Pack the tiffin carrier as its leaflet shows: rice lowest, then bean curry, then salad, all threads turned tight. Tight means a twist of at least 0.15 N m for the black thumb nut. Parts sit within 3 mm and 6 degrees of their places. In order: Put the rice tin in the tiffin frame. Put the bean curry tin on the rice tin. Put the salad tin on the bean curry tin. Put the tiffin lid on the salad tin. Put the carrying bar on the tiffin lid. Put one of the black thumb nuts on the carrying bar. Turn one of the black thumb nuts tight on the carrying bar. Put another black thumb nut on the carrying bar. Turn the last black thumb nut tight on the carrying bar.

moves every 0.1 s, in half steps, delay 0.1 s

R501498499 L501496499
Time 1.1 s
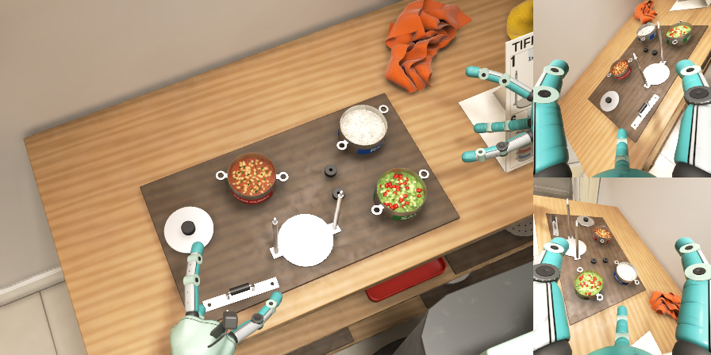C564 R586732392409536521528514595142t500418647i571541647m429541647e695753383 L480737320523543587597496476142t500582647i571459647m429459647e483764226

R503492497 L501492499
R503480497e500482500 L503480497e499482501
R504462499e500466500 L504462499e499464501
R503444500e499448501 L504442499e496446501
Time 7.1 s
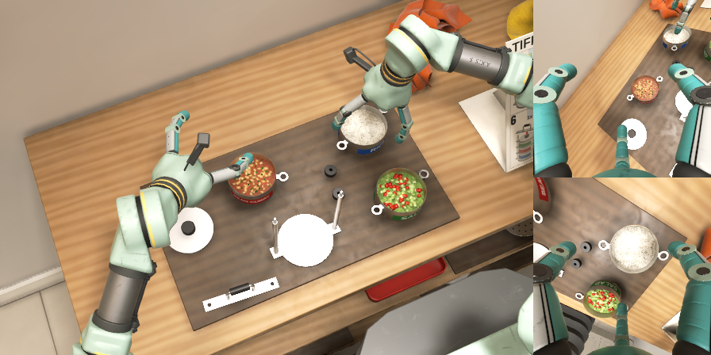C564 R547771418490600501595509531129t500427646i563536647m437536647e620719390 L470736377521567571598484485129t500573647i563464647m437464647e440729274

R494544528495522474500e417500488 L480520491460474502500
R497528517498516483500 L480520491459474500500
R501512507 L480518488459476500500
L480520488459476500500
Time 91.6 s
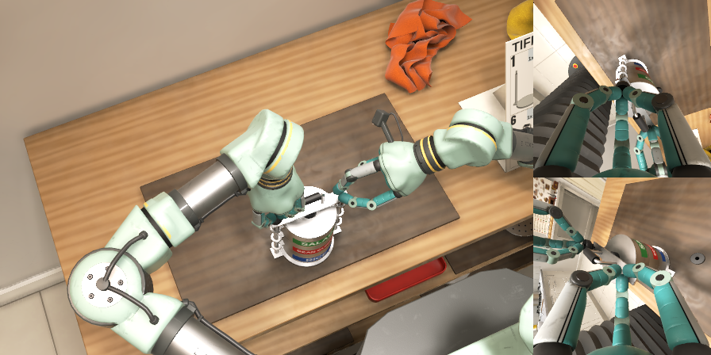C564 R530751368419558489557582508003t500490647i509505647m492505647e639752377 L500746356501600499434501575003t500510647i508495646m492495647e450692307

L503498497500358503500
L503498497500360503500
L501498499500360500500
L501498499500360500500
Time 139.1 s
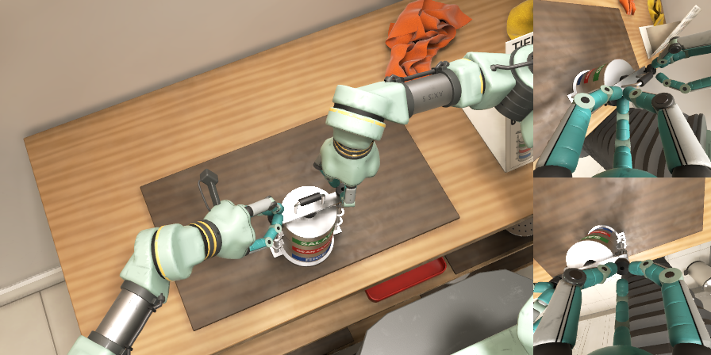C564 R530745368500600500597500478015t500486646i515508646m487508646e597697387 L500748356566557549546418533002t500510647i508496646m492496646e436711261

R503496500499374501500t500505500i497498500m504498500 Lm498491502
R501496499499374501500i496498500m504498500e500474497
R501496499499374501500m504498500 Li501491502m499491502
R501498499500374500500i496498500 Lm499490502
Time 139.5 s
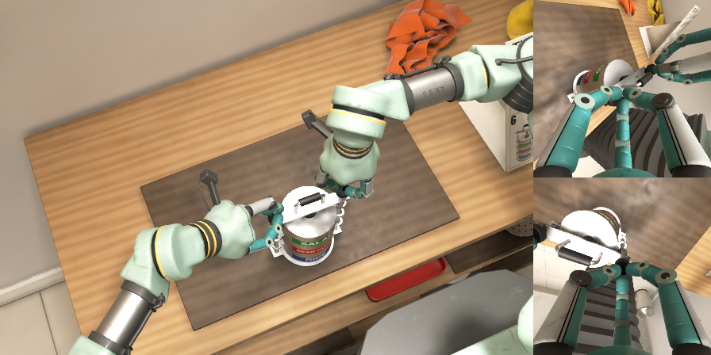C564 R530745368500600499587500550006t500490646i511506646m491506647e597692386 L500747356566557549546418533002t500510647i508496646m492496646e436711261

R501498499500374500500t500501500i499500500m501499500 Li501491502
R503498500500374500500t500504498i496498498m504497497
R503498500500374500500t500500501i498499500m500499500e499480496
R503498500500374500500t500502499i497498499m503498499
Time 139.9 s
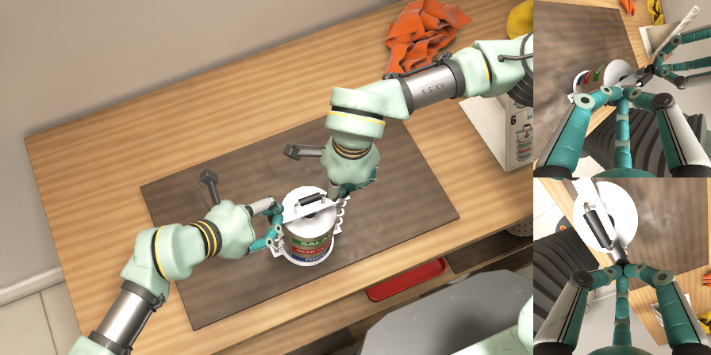C564 R530745368501600500538500592002t500492646i509505645m493504645e597686385 L500747356566557549546418533002t500510647i508496647m492496646e436711261

R503498500499372499500t500504498i494497497m506496497 Li501490502
R501498499499372499500t500499500i500500501m499500501
R501498499499374499500 Li502490502m499490503
R501498499499380501500
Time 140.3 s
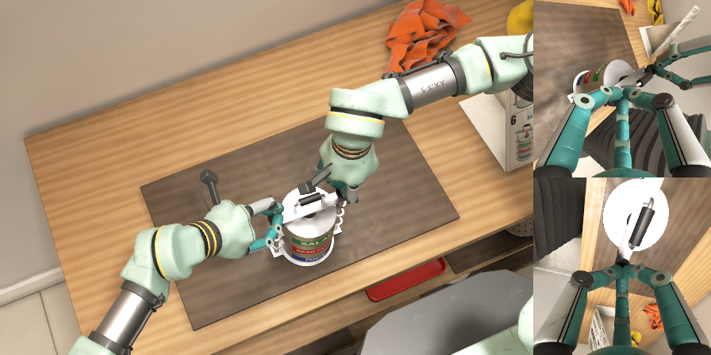C564 R530745368502600500456500590002t500491646i508505647m492504647e597682384 L500747356566557549546418533002t500510647i508496646m492496646e436711261

R503496500499416501500
R503498500500456500500
R503498500500486500500 Lm498490502
hold
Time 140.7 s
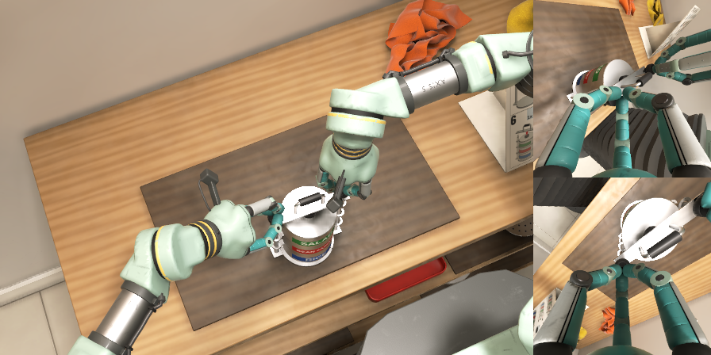C564 R530745368501600501433500574003t500491646i508505647m492504647e597680384 L500747356566557549546418533002t500510647i508495647m493496647e436711261

hold
R504508499 Lm497489503
R504518499500508500500
R503518500500546500500e498530507
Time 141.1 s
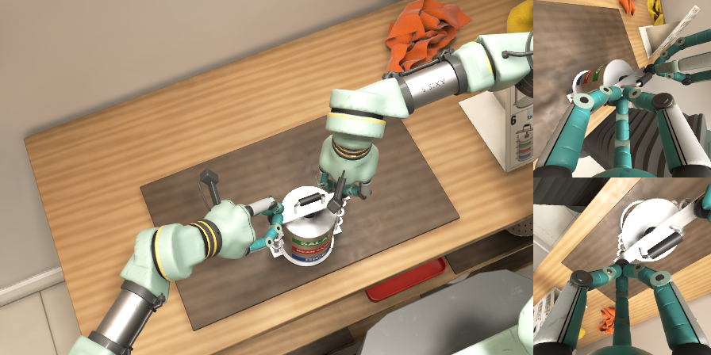C564 R530746368501600501435500576002t500491646i508504646m492504647e598681384 L500747356566557549546418533003t500510647i508495646m492495646e436711261

R501512499500592500500e496534507
R501512499500626500500m500501500e496538507
R503512500500638500500e494534506
R503512500500642500500e498536507
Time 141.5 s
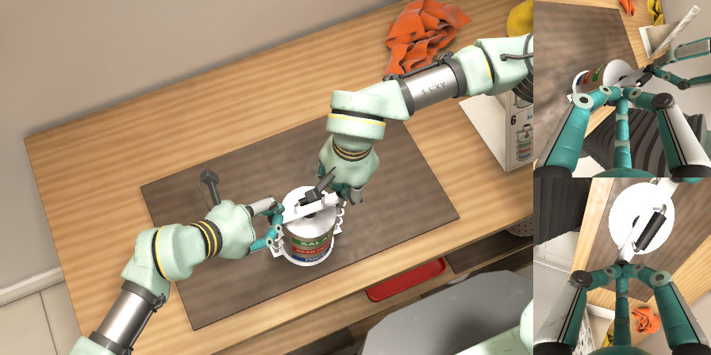C564 R530746368501600500488500599002t500491646i508504646m492504646e597685385 L500747356566557549546418533003t500510647i508495646m492495646e436711261

R503512500500642500500t500499501e498538507
R503512500501644499500m499501501e494542506 Lm496490503
R503512500501644499500i500501501
R504512499503644500500
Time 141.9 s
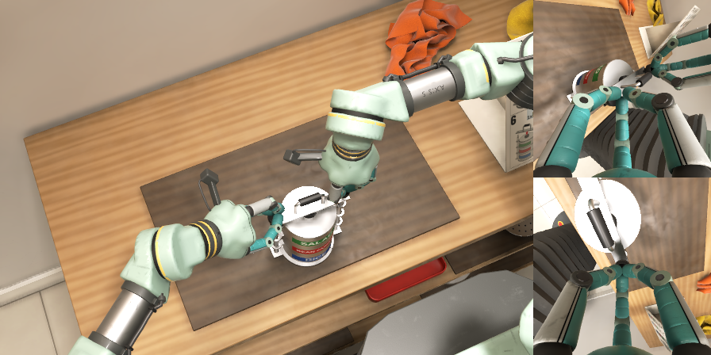C564 R530746368501600500573499568002t500491646i508504646m492505646e597690386 L500747356566557549546418533003t500510647i508495646m492495646e436711261

R504512499503642500500
R504512499503642500500t500498501i500502501
R504512499500642500500e494546503 Li501491502
R504512499500644500500e490550501
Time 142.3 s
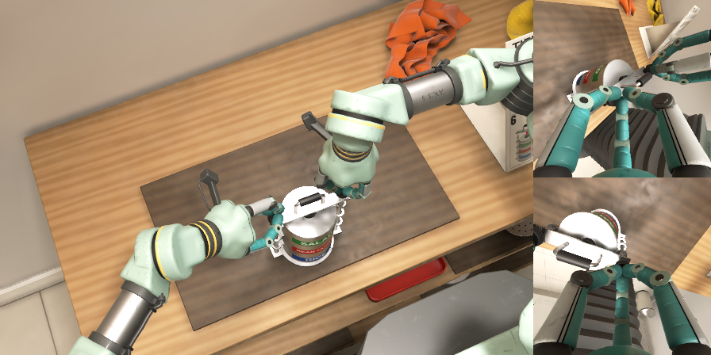C564 R530746368500600501600500502002t500491646i508504646m492505646e597695386 L500747356566557549546418533003t500510647i508495646m492495646e436711261

R504512499500644500500
R504512499500644500500 Lm495490503
R504512499500642500500m498501501
R504512499500642500500t500498501i501503501 Li501492503
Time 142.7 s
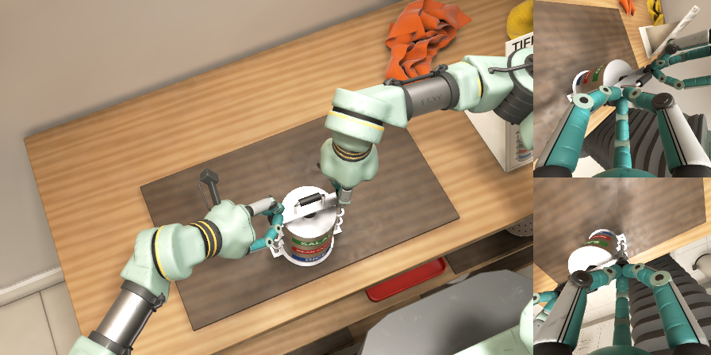C564 R530746368500600501568501427002t500491646i508504646m492504646e596702386 L500747356566557549546418533003t500510647i508495646m492495646e436711261

R503512497501642499500e492532497
R503512497501644499500e492520497
R503512497500644500500t500497502m498501502e496512498
R503512497500642500500e500506500
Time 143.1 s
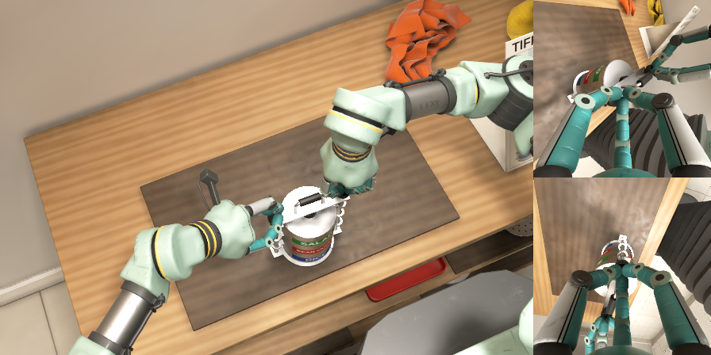C564 R530746368501600501491501400002t500491646i508504646m492505646e595704386 L500747356566557549546418533002t500510647i507495647m491496646e435711261

R503512497500642500500i501504502e500506500
R504512499500642500500e500510500 Li503491502
R503512497500644500500m497501502e500510500
R503512500500642500500e499524499
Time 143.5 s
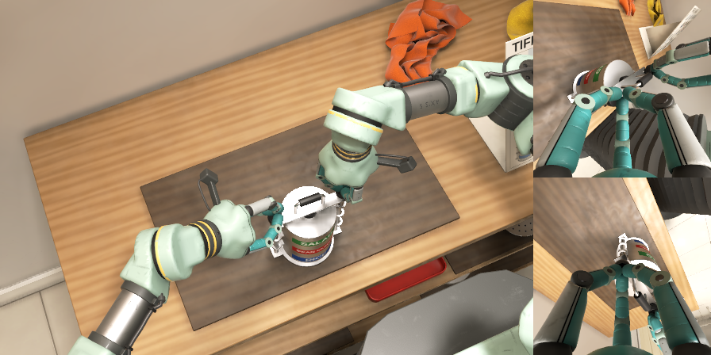C564 R530746368501600501420501439002t500491647i508504646m493504647e595704386 L500747356566557549546418533003t500510647i507495647m492495646e435711261

R501512499500636500500
R501512499500596500500 Lm496490503
R501512499500552500500t500496501m496502501
Li503492502
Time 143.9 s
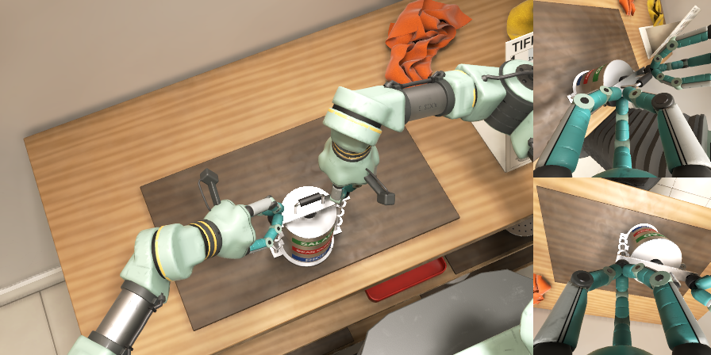C564 R530747368501600501400501498002t500491646i508504646m492504646e594707386 L500747356566557549546418533003t500510647i508495647m492495646e436711261

hold
R503512500 Lm496490504
R503510500i502504502m497502502
R503502500t500497502
R503492500499494499500
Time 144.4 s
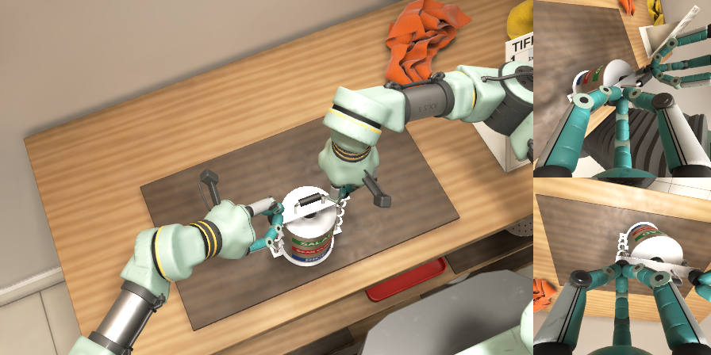C564 R530747368501600501400501498002t500490646i507504646m491505646e594707386 L500747356566557549546418533003t500510647i508495646m492496647e436711261

R503490500499454499500i503504502
R503492500499410499500
R504496499500376500500t500502499i500499499m501499499
R504496499499364499500i499497499m502499499
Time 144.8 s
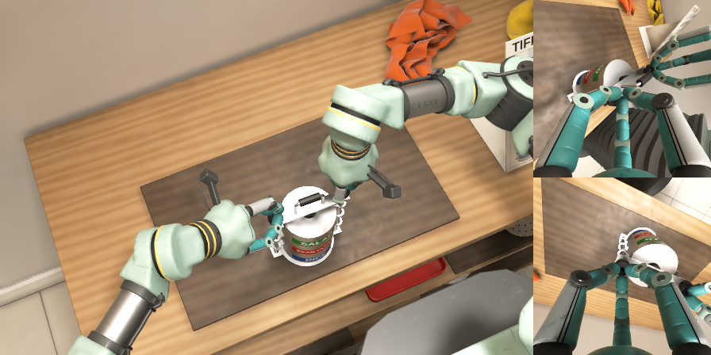C564 R530746368502600501414502449007t500489648i509507647m490506648e595703386 L500747356566557549546418533003t500510647i508495646m492496647e436711261

R503498497499360499500m503499499 Lm495489503
R501498499499358499500t500501499e501466499 Li503492503
R501498499499358499500
R503498500497360500500
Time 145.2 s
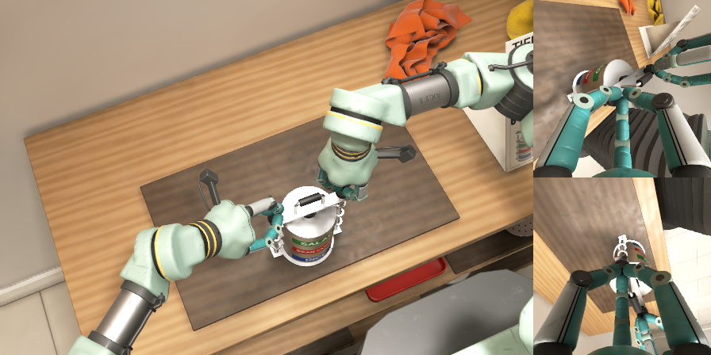C564 R530746368502600501470502405004t500490646i509505647m492505647e596696386 L500747356566557549546418533002t500510647i508495646m492496646e436711261

R503496500497360500500
R503498500499360499500
R501498499499358499500
R501498499499358499500e502474496
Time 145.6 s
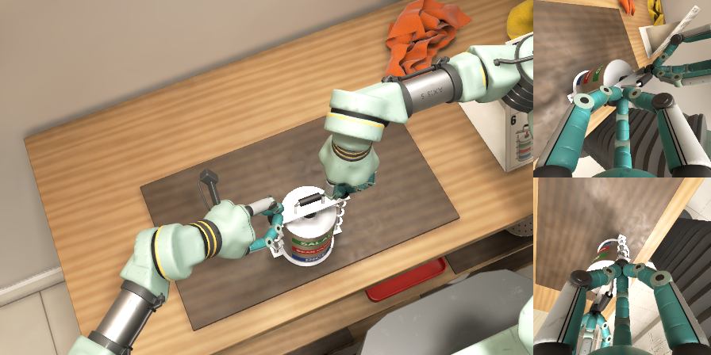C564 R530746368502600502560500420003t500490646i509505647m492505647e597690386 L500747356566557549546418533003t500510647i508495646m492495647e436711261

R503498500497360500500
R503498500497360500500
R503496500499360499500 Li504491503
R503498500500358500500 Lm495488504
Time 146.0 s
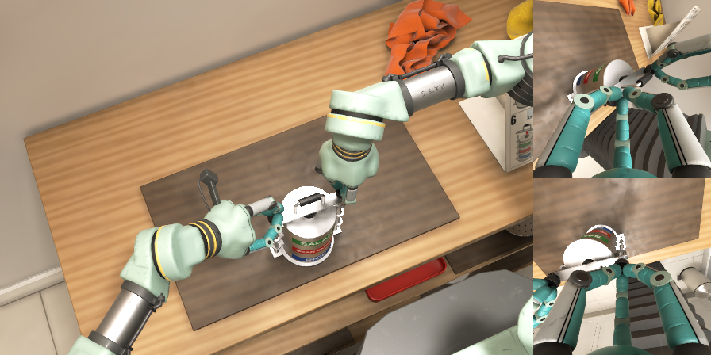C564 R530746368501600501600499490003t500490646i509505647m492505647e597685385 L500747356566557549546418533003t500510647i508495646m492495647e436711261

R501498499500358500500
R503498500497360500500
R503498500499360499500e499486496
R503498500499360499500
